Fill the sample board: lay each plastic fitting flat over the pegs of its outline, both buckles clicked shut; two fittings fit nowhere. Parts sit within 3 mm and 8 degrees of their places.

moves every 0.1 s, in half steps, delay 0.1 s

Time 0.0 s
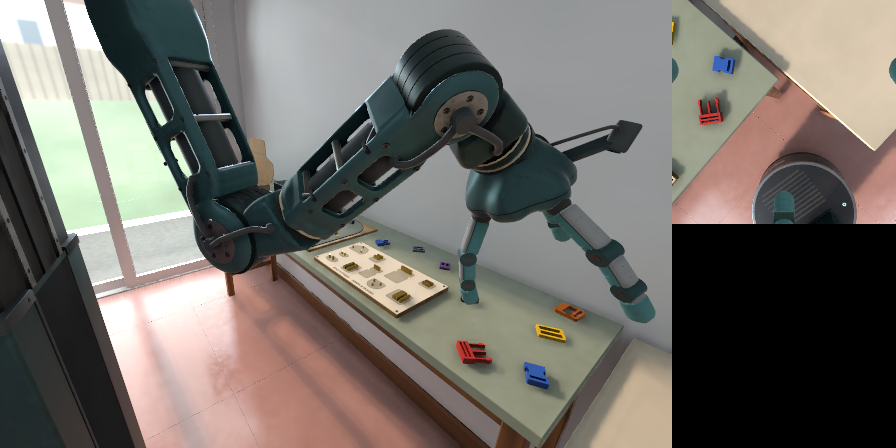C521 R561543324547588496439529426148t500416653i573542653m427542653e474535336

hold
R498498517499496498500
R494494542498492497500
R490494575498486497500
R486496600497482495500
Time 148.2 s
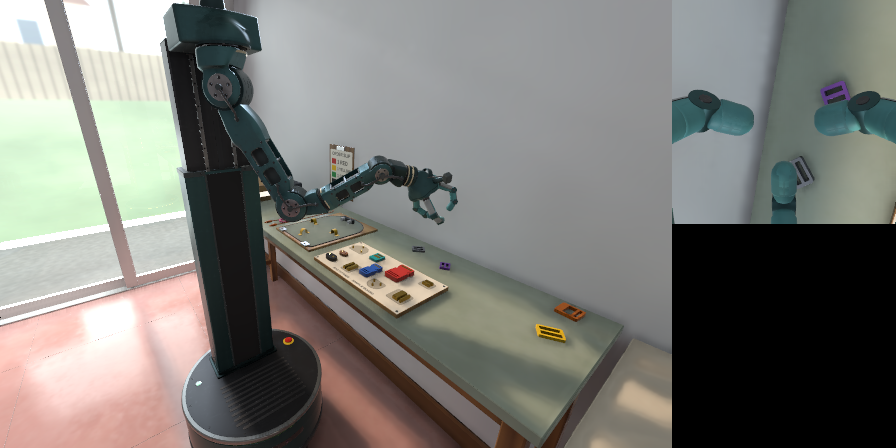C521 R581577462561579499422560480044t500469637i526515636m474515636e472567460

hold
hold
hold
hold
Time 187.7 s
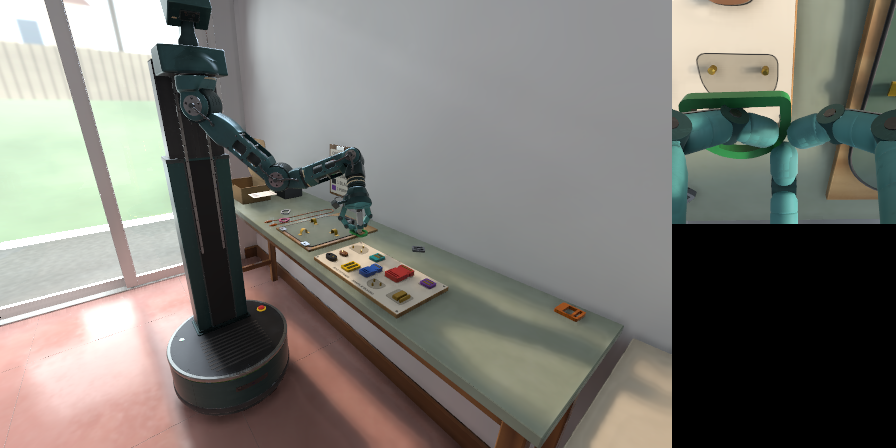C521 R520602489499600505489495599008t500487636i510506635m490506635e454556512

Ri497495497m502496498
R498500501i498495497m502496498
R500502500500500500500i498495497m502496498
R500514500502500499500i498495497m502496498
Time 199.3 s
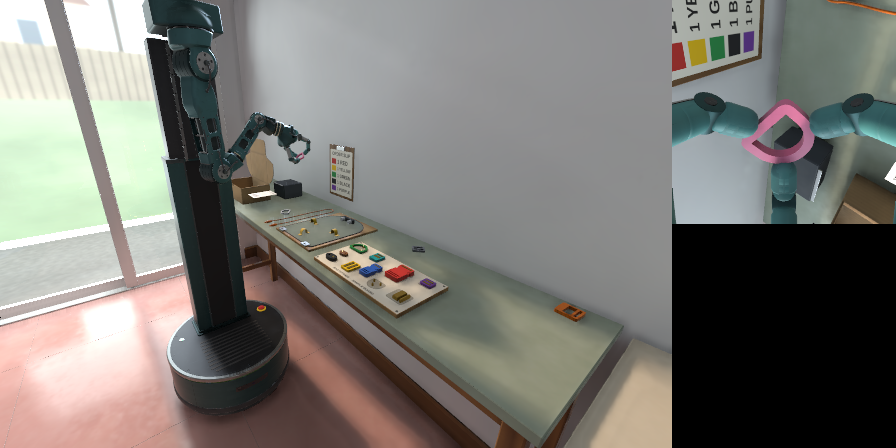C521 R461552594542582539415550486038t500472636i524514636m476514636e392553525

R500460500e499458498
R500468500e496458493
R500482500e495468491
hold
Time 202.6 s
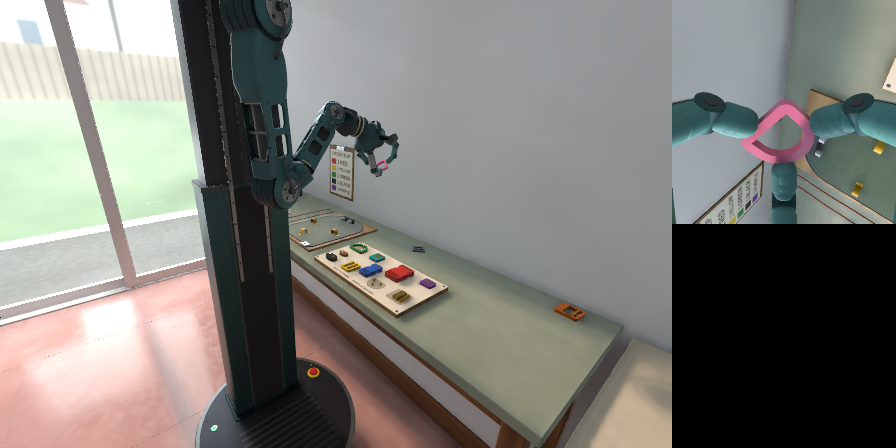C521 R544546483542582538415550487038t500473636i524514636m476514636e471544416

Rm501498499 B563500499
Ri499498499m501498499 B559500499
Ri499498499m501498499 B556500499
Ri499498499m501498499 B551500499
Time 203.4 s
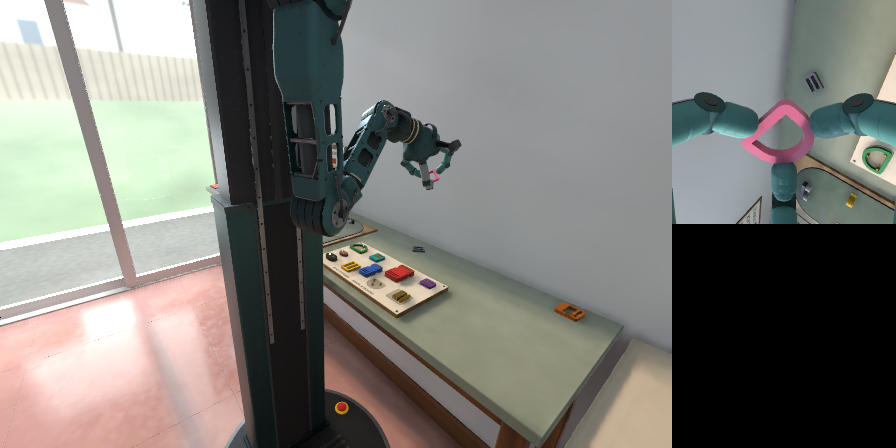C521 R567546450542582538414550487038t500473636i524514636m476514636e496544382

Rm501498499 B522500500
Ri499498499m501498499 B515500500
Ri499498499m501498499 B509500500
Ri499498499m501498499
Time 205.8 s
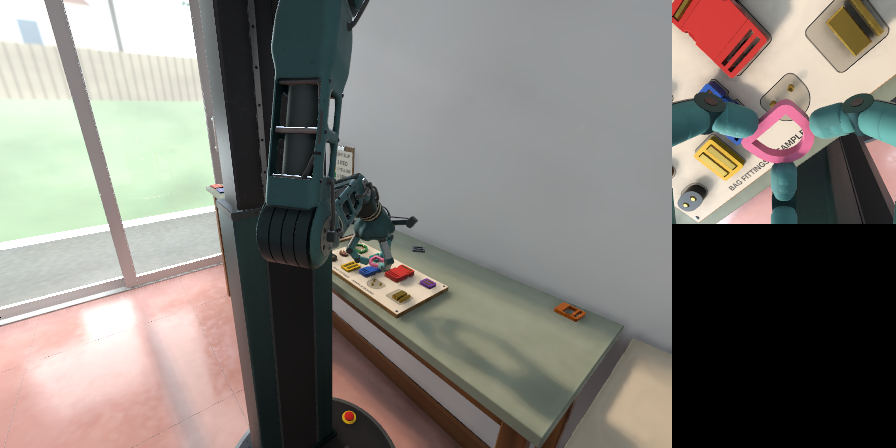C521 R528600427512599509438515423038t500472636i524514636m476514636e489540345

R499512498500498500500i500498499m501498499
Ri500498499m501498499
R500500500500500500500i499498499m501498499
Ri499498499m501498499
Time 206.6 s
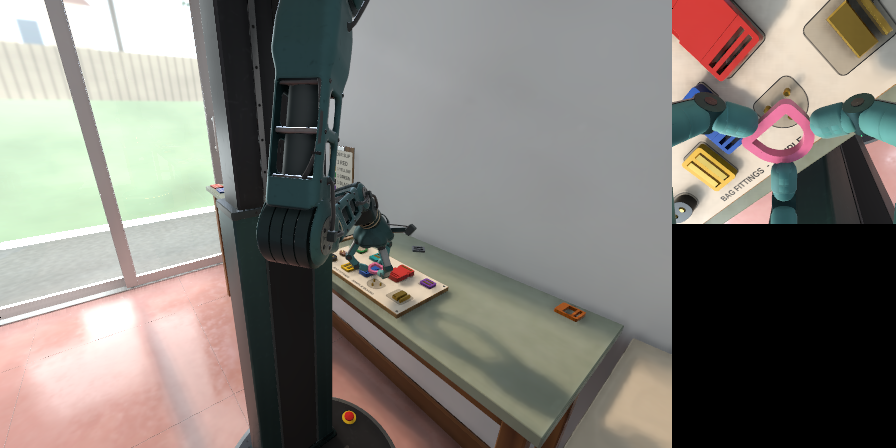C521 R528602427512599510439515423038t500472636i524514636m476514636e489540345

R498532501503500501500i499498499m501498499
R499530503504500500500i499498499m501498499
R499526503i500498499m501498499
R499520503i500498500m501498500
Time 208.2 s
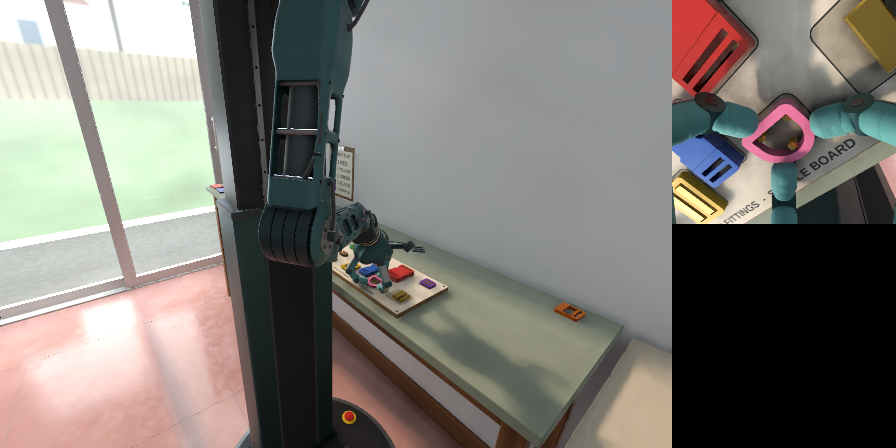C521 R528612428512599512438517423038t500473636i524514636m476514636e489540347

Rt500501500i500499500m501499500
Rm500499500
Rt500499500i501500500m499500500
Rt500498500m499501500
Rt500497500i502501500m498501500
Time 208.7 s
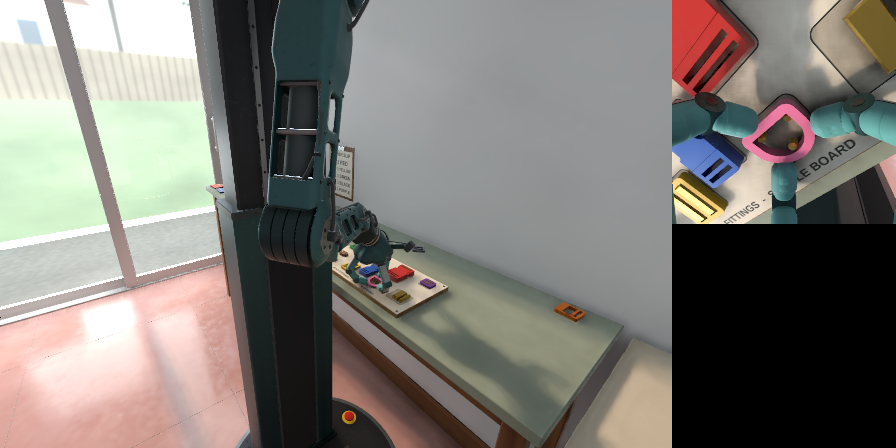C521 R528612428512599512438517423040t500472637i525514636m476514636e489540347

Rt500497500i503501500m498501500
Rm498501500
hold
Rm499501500
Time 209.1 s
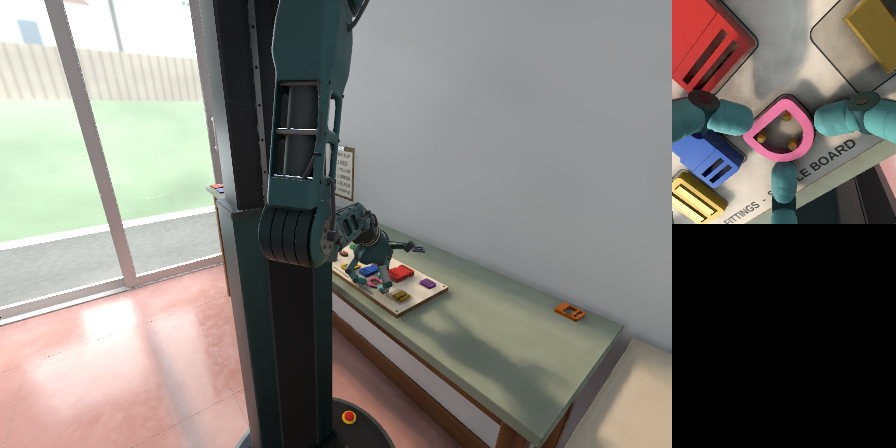C521 R528612428512599512438517423045t500469637i527516636m473515636e489540347

R500494500
R500486500
R500472500
R500462500
R500456500
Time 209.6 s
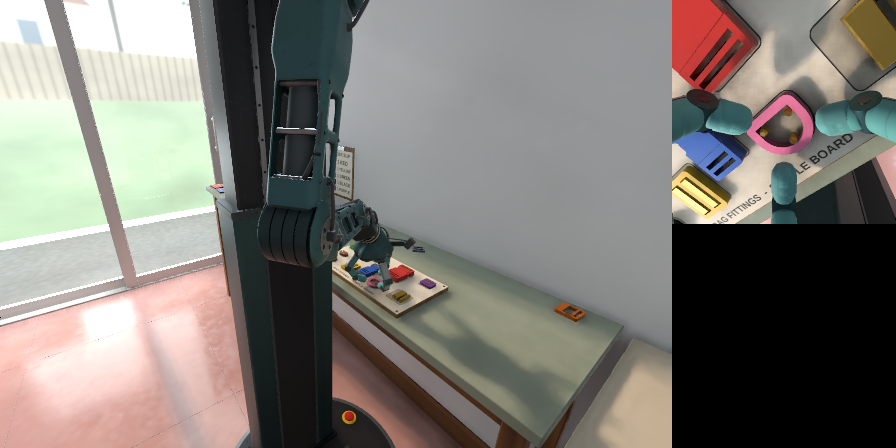C521 R528608428512599512438517423046t500468637i527516636m473516636e489540346

R500458500
R500472500
hold
hold
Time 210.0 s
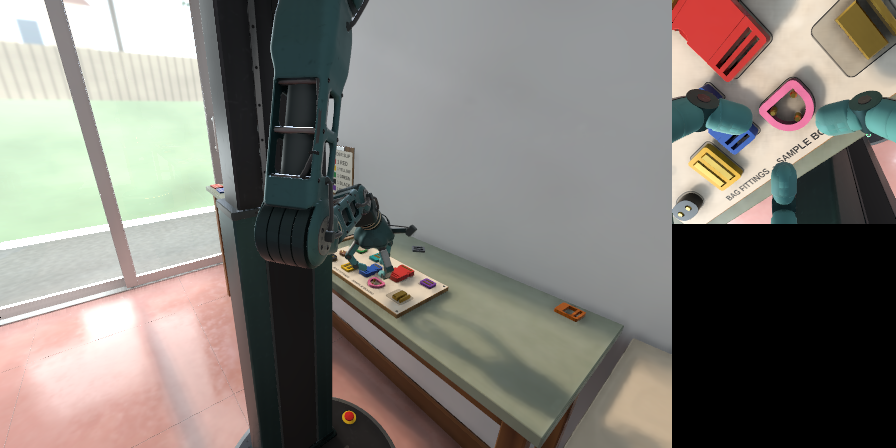C521 R528601428512599512438517423046t500468637i527516636m473516636e489540345

hold
Rt500498502i502501503m498501503
Rt500487510i512507511m488507511
Rt500470516i528516517m472516517
Rt500460513i536521513m464521513
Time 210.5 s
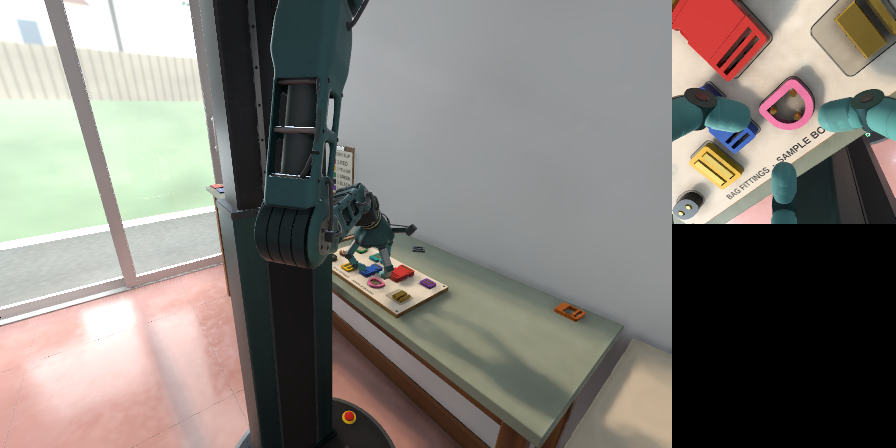C521 R528601428512599512438517423076t500454648i540523648m460523648e489540345

Rt500466505i531518504m469518504
Rt500477499i519511499m481511499
hold
hold
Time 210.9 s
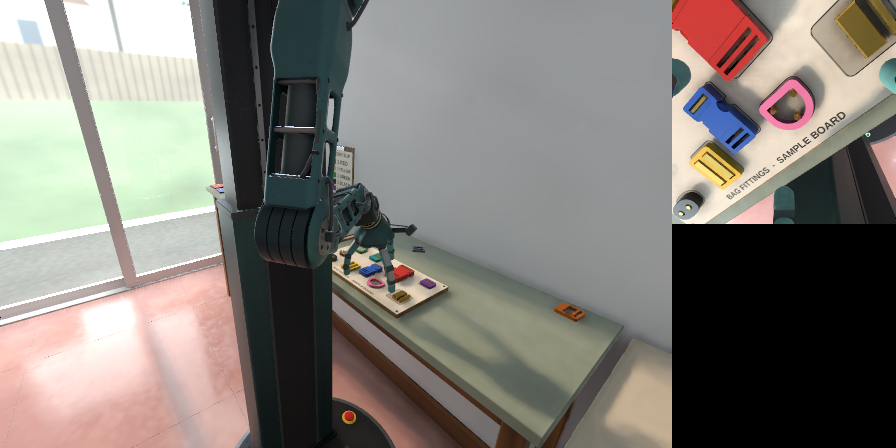C521 R528601428512599512438517423148t500418653i571541653m429541653e489540345

hold
hold
R504474502502502499500t500506500i497498500m503499500
R509444504505504497500t500513500i492496500m507496500
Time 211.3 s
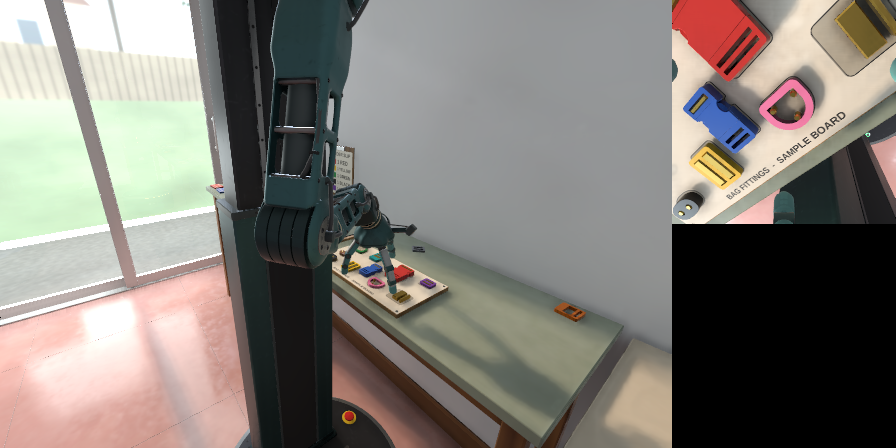C521 R529601428512599512438517423148t500416652i573542652m427542652e489540345

R525418511515512494500t500512500i490494500m510494500
R544408516522518490500t500509500i490494500m510494500
R562408520527526487500t500505500i490494500m510494500
R575416522530530485500t500504500i490494500m510494500
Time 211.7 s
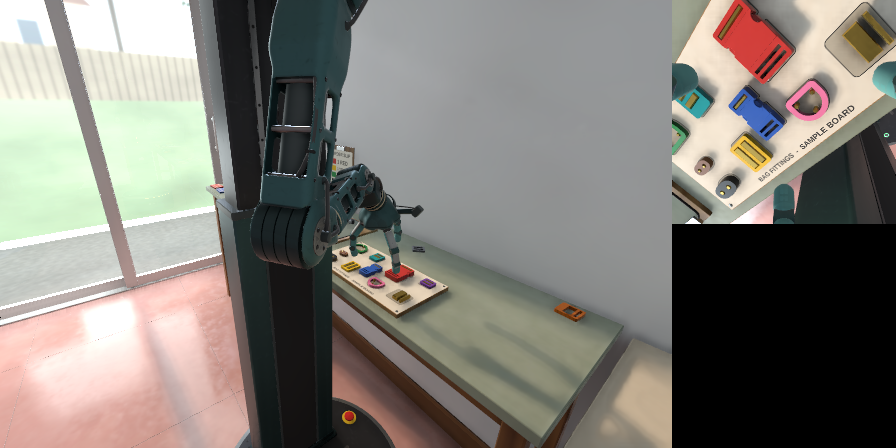C521 R535584430519596522433529432123t500431652i561535653m439535653e486540346

R586426522530532485500t500504500i490494500m510494500
R593432518529534486500t500506500i490494500m510494500
R599438512524536489500t500508500i490494500m510494500
R602446506520536491500t500508500i490494500m510494500
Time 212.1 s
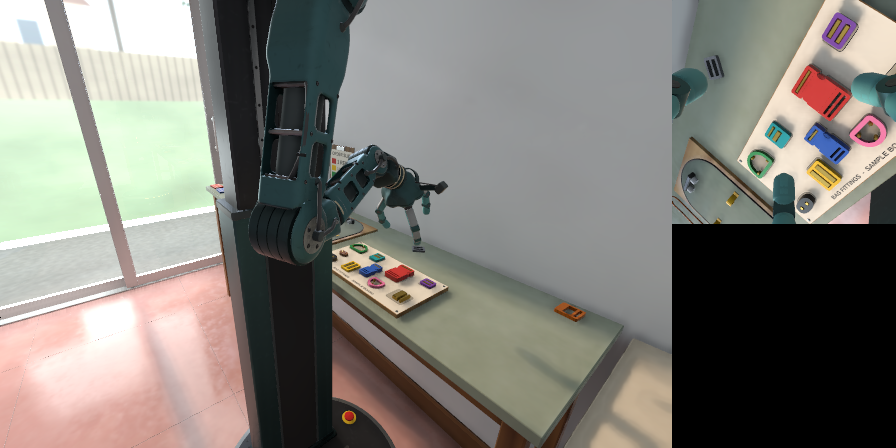C521 R554568435535587535423548458100t500437653i548528653m451528653e486542354

R603456498515534494500t500508500i490494500m510494500
R598462494511532498500t500508500i496498500m504498500
R582470490507528500500t500509500i496497500m504497500
R561480490505520501500t500510500m503498500
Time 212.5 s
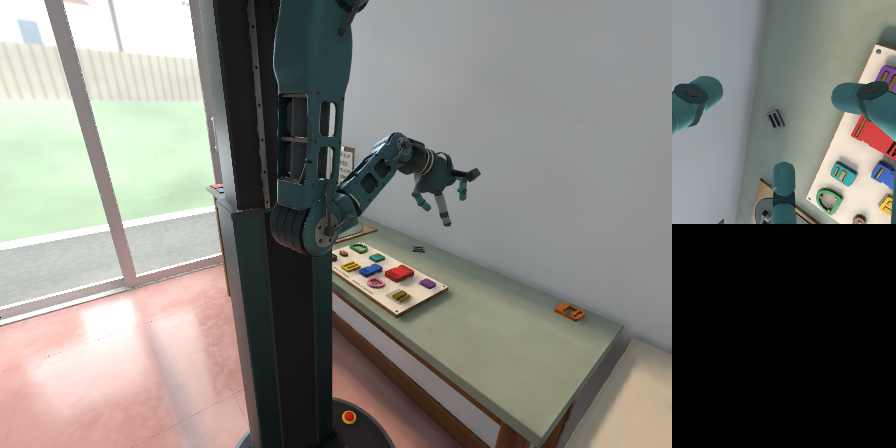C521 R575559435545582534417553483078t500448653i539522653m461523653e494544367

R533490493503510501500t500501500
R510496497500504500500t500503499i492496498m508495498
Rt500505500i499499500m501499500
R498500501t500504500i497498500m503498500
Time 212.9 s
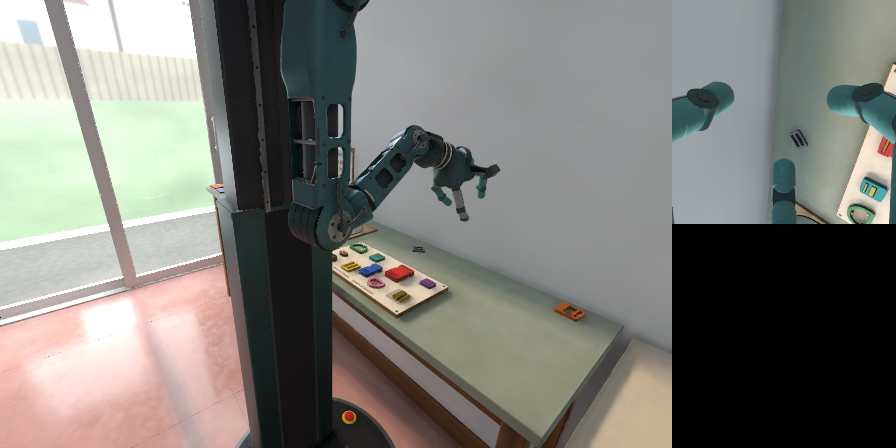C521 R581557433547582532416553489065t500454652i534519652m467519652e496545370

Ri503502501m497502501
R501508502t500501500i502501500m498501500e500508500
R500520500e500520500
R500536500e500534500
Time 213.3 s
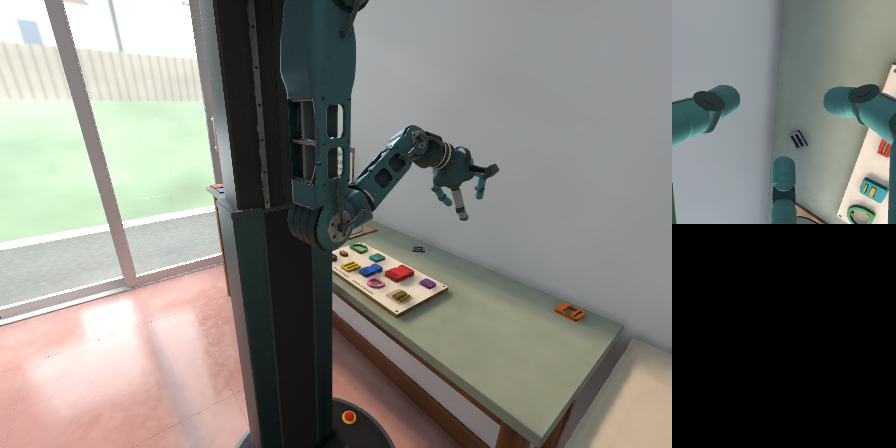C521 R581558433547582532416553489066t500457652i535520652m465520653e496546370

R500546500e499542498
R500554500e496544498
R500548500e498544497
R500542500e499542498
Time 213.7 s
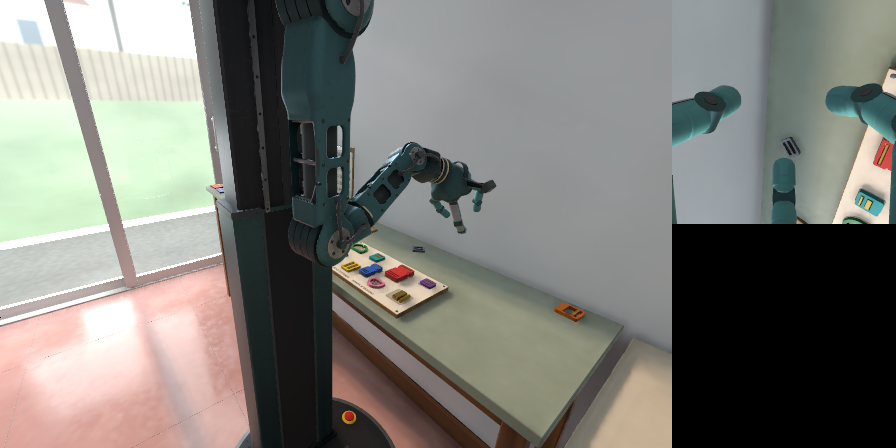C521 R581569433547582532416553489066t500458652i536521652m464521652e496555369

R500540500e500542500
R500542500e500542500
R499544498e500542500
R499542498e500542500
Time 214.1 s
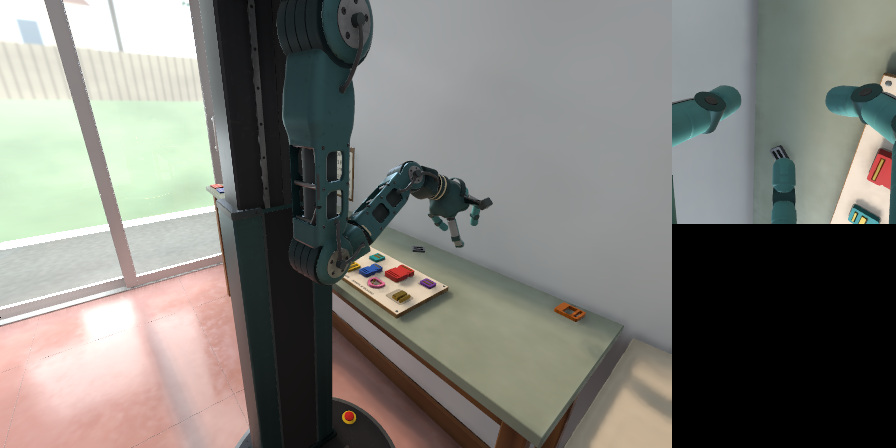C521 R581577433547582532416553489066t500458652i536521652m464521652e495564369

R500542500e500542500
R500538500e501542502
R500536500e501542502
R500526500e505540504
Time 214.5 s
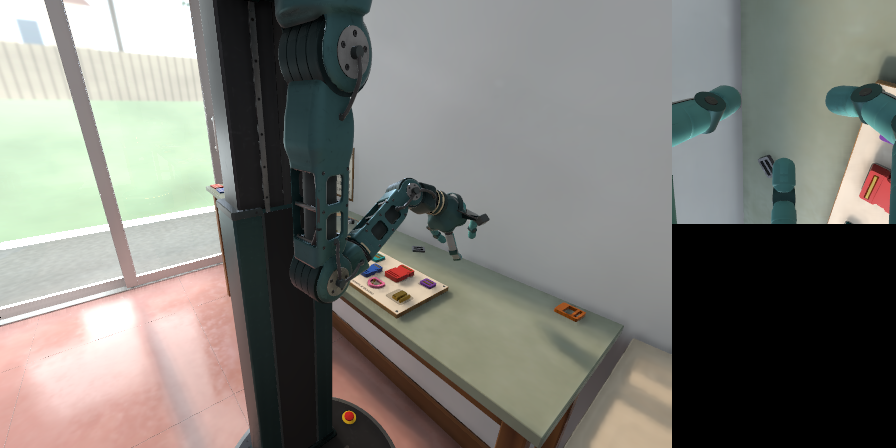C521 R581586433547582532416553489066t500458652i536521652m464521652e496573369

R500512500e504524502
hold
hold
hold
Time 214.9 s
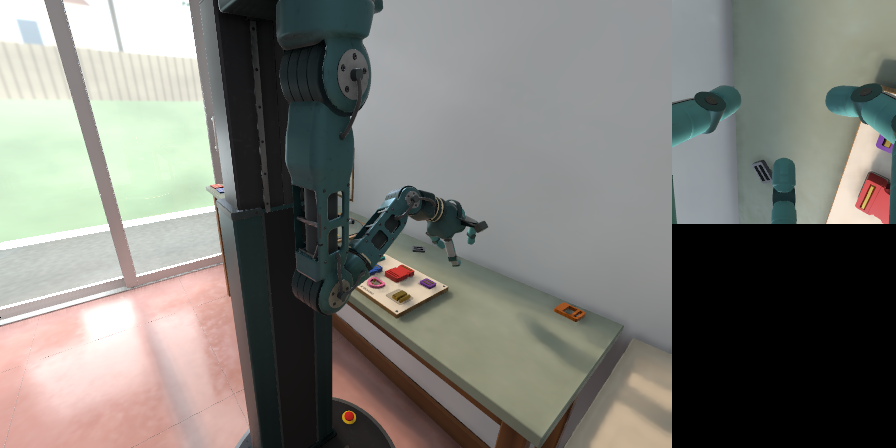C521 R581588433547582532416553489066t500458652i536521652m464521652e496576370

hold
R527494494501508502500
R557488486501518506500
R585482476500526512500
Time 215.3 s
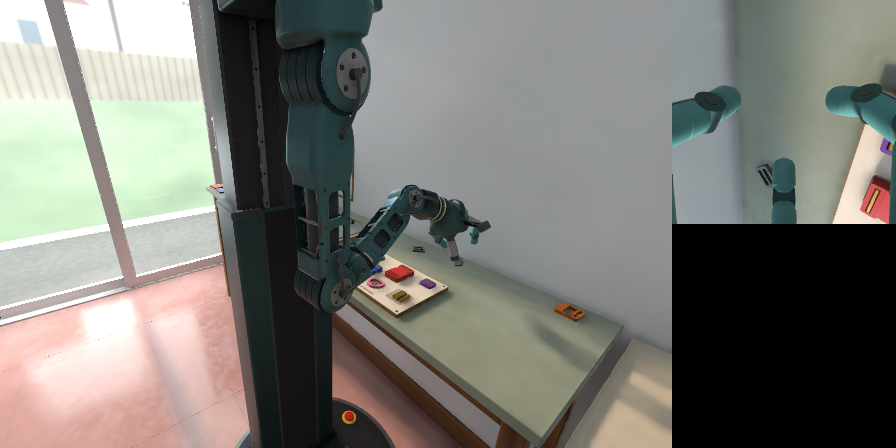C521 R587587432548583530414551495066t500458652i536521652m464521652e500576373

R601482467498532517500
R608482456498534520500
R609486449495536524500
R606494444492536530500
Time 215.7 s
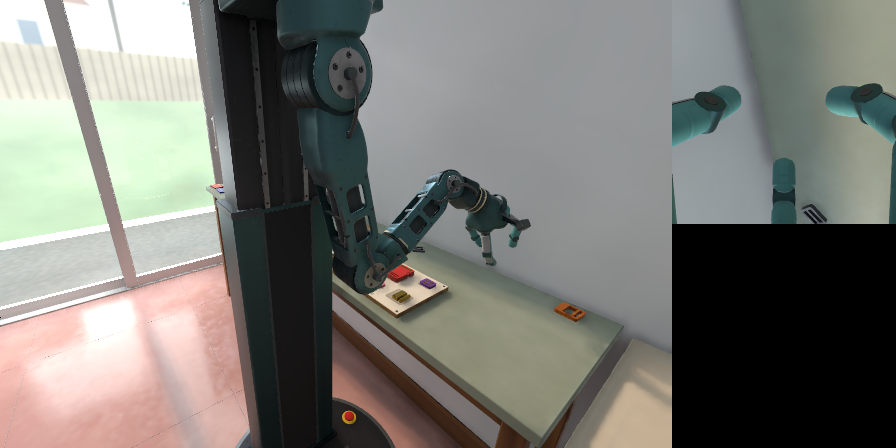C521 R608584423541590518409538515066t500458652i536521652m464521652e520572385

R604500440492534535500
R601512435491534537500
R594524432490532538500
R580540435490528536500
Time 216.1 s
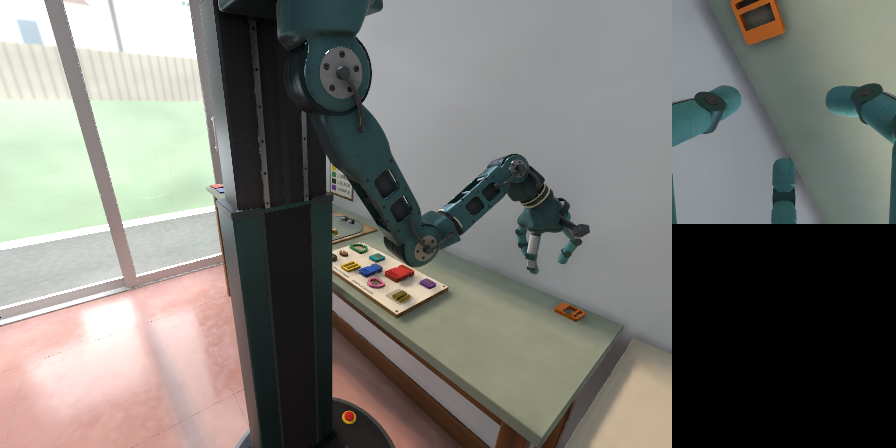C521 R629586409517598505408514536066t500458652i536521652m464521652e546559391

R565552444493524532500
R541558463496516521500
R520556479497508511500
R505542493
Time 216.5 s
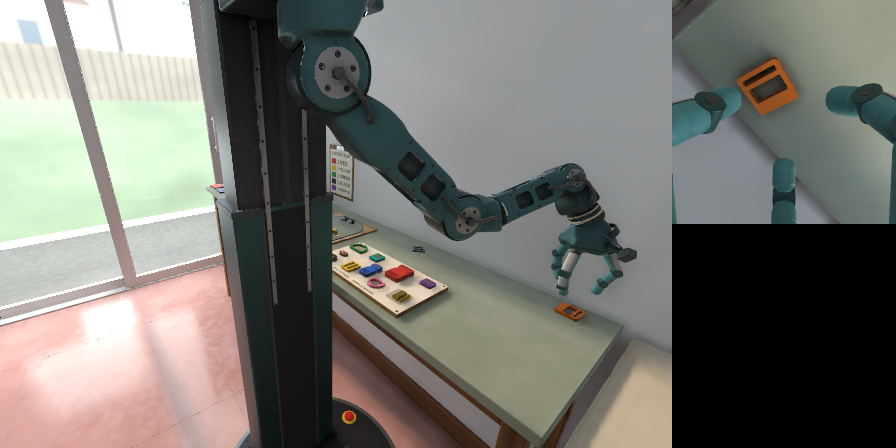C521 R638597400500600500412500547066t500458652i536521652m464521652e560547390

hold
hold
hold
R509516504
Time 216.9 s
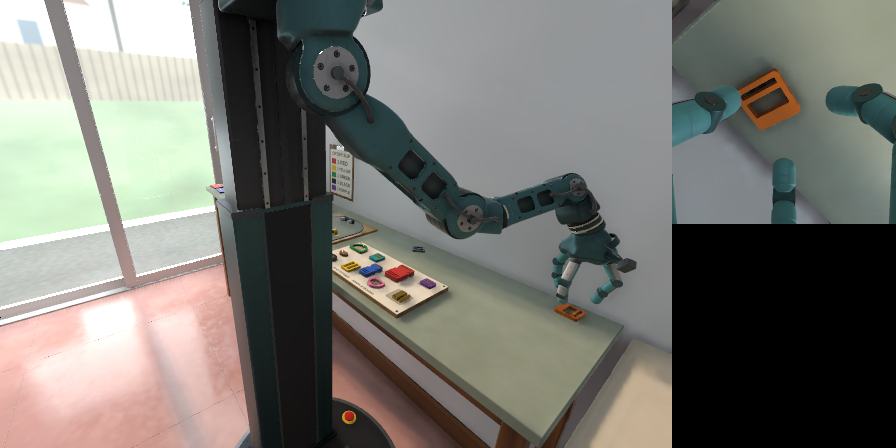C521 R638600400500600500412500547066t500458652i536521652m464521652e560547390

R516530507
R517536509
R511536507
R506534503
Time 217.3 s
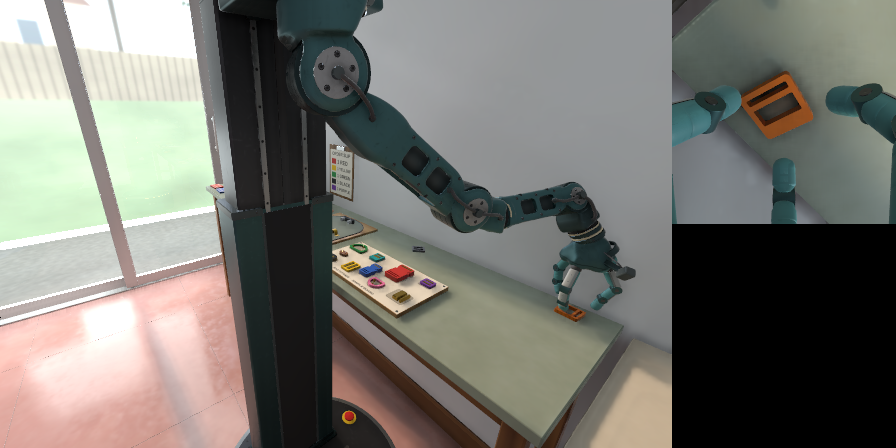C521 R641606402500600500412500547066t500458652i536521652m464521652e563543391

R500532500
R500524500
R500518500
R500508500
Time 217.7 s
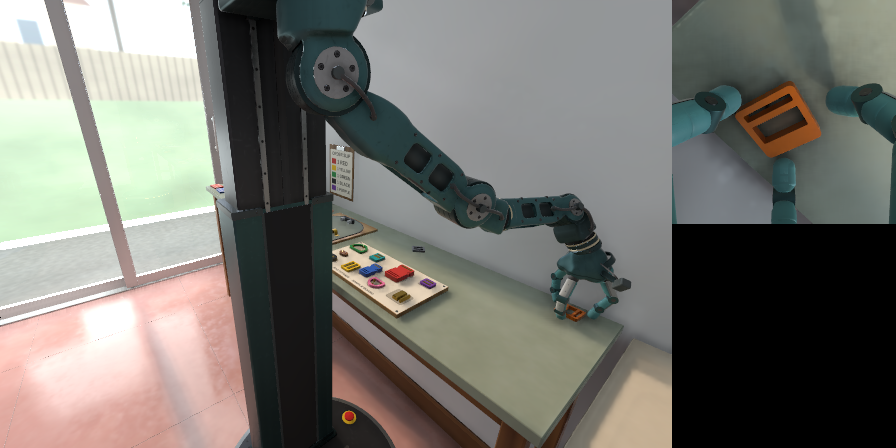C521 R642612402500600500412500547066t500458652i536521652m464521652e564542392

hold
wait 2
Rt500505500i496497500m505497500
Rt500511500i491495500m509495500
Rt500512500i490494500m510494500
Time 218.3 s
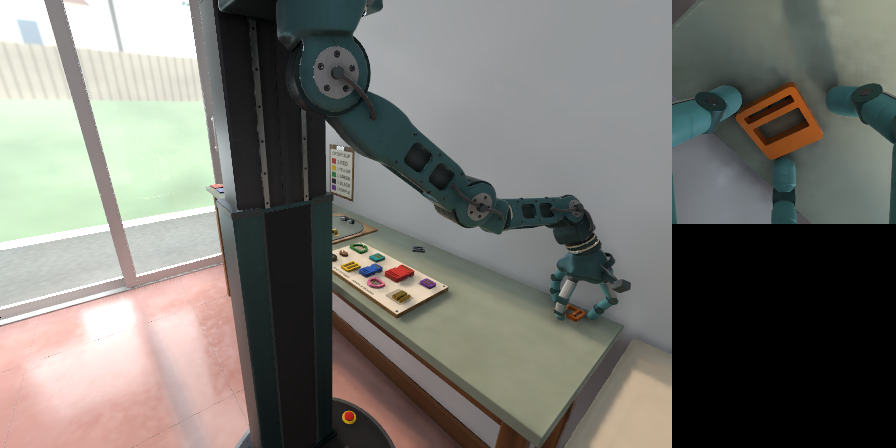C521 R642612402500600500412500547061t500461652i534520652m466519652e564542392

Ri490494500
Rt500502499i499499500m502499499
Rt500505498i498499499m506496498
Rm507496498
